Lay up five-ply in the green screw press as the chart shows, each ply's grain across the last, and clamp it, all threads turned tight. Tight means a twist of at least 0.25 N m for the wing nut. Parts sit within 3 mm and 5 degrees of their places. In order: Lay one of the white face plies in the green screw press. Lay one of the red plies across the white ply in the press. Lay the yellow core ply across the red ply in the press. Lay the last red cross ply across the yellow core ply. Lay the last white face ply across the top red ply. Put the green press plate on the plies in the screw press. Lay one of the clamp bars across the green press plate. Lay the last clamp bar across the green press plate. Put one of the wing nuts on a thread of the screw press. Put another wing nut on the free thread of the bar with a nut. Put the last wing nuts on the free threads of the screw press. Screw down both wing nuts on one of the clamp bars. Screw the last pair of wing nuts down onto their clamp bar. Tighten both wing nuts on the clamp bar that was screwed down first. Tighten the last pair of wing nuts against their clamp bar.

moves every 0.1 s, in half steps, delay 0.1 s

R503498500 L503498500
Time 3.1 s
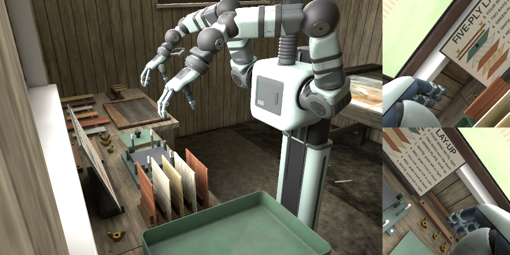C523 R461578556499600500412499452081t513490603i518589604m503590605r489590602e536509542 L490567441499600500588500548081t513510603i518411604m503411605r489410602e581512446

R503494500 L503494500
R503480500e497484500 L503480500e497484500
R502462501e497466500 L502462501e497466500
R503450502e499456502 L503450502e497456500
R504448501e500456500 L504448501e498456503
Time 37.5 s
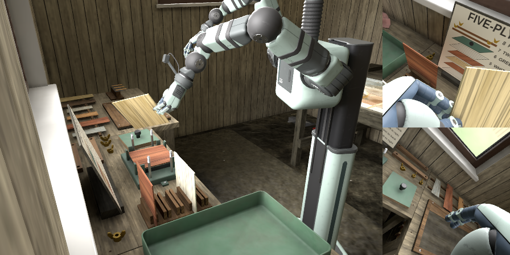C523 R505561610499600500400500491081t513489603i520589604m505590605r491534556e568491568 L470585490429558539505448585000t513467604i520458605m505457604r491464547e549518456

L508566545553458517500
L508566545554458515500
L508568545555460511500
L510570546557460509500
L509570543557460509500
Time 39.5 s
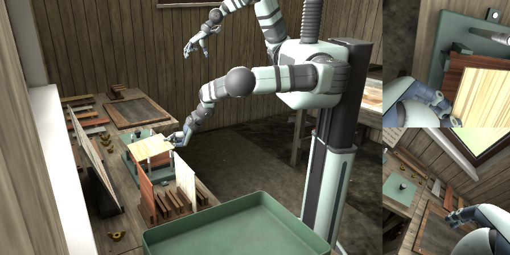C523 R505561610499600500400500491081t513489603i520589604m505590605r491534556e568491568 L472628512402518503482402493000t513467604i520458605m505457604r491464547e536556461

L503526500499500494500t500501500i500499500m501500500
L501514498500500490500m500499500
L500504497501500486500i500499500
L498498499501502483500t500500499m500499499
L500496500499502482500t500502499i500497499m500497499
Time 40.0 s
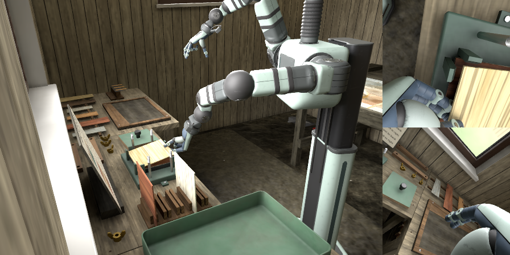C523 R505561610499600500400499491081t513489603i520589604m505590605r491534556e568491568 L472633512404529503471404493001t513469604i520455606m505456605r491464547e536558462

L498498499498502483500t500506500i500490500m500492500r500501502
L498498499500502484500t500507500i500491499m500491500r500501504
L501500498500500487500t500504501i500494500m500491501r500501504
L501500498501500493500t500500501m500492502r500501505
L501502498500500497500i500499501m500493502r500501505
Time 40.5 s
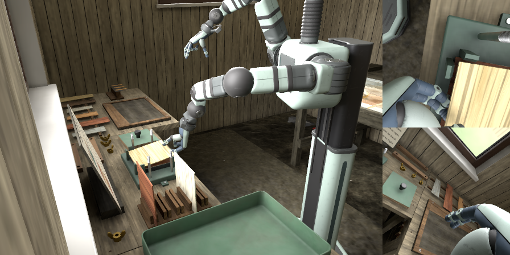C523 R505561611499600500400499491081t513489603i520589604m505590605r491534556e568491568 L472632513408540504460409494014t512475604i520449604m505449604r491465550e535556464

Lm500495502
Lt500499500
Li500499501m500495503r500500501
hold
L507502501i500499500
L513502506
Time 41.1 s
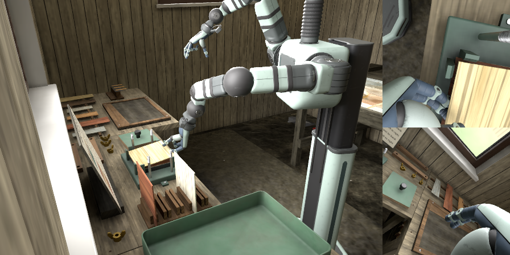C523 R505561610499600500400499491081t513489603i520589604m505590605r491534556e568491568 L472632513409541504459409494014t513474605i520448606m505447605r492466555e535556465

L521504509m501496502
L529504512t500501500m501496501
L534490509499504502500t500504500i500496500m501495500
L530468504496512505500m500499499
L518430481487530513500m500501499
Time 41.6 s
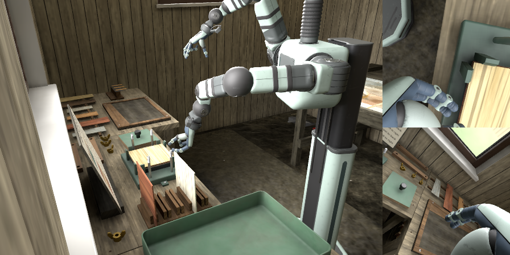C523 R505561611500600500400500491081t513489603i520589604m505590605r491534556e568491568 L479630515408539507460408497020t512476605i520445605m506442606r492466555e535554463

L505404458477548520500m499502499
L494398439471556523500
L489410427470556525500e546450406
L481430411469554526500
L475446399466554527500
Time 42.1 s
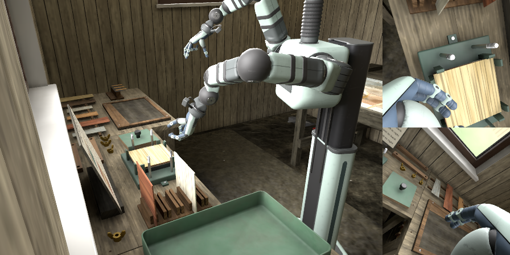C523 R505561610499600500400499491081t513489603i520589604m505590605r491534556e568491568 L477607500413526542488407534021t512477605i520444605m505444605r492466555e546539441

L473454392464554530500
L473458392462552531500
L474460391461552530500
L477464387461550530500
L484470385462548529500
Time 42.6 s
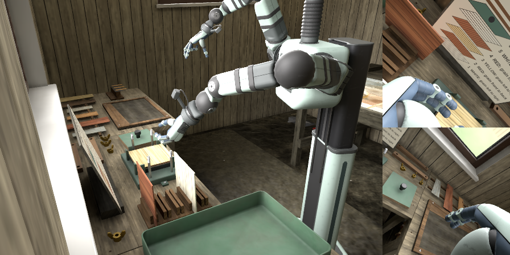C523 R505561610499600500400500491081t513489603i520589604m505590605r491534556e568491568 L470596472433525570533426558021t512477605i520444605m505444605r492466555e565539420

L492476381462546529500
L501484379462542531500
L510490375462538531500
L516496373462534531500
L520500371462532531500
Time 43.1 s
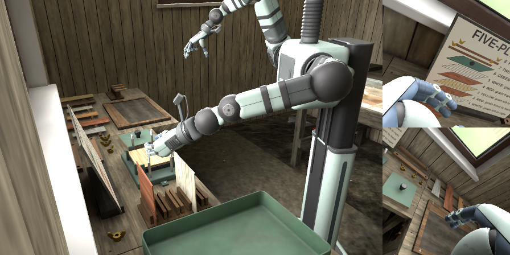C523 R505561610499600500400499491081t513489603i520589604m505590605r491534556e568491568 L471592439453535581571461559021t512477605i520444605m505444605r492466555e580544410

L522508375464530530500
L521514386466526527500
L518528410473522522500
L514542434479518517500
L507560462486512512500
